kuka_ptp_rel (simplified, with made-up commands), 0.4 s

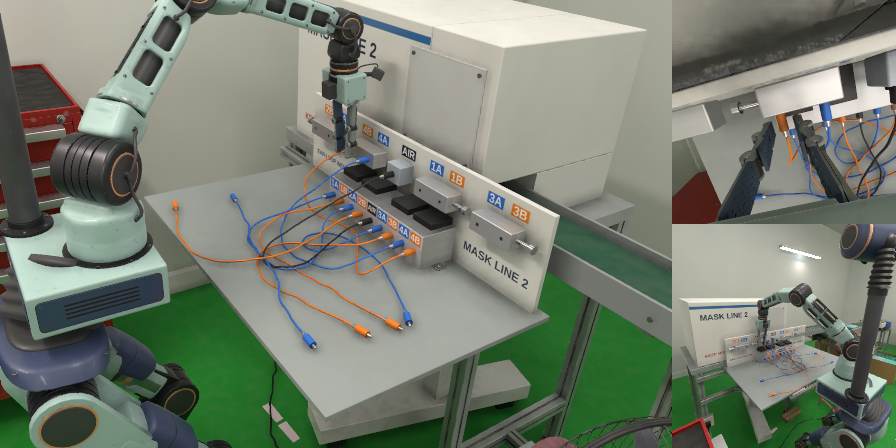R joints -39 44 -41 73 30 68 -4, 620 159 155, 8 1 -100, 2 -100 -1, 30. Torso joints 295. Base. Camera -151 -991 696, 48 73 -48, 85 -53 5

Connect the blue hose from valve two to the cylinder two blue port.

PTP_REL {A1 -0.81, A2 -2.49, A3 -0.13, A4 0.35, A5 -1.58, A6 1.36, A7 -1.15}
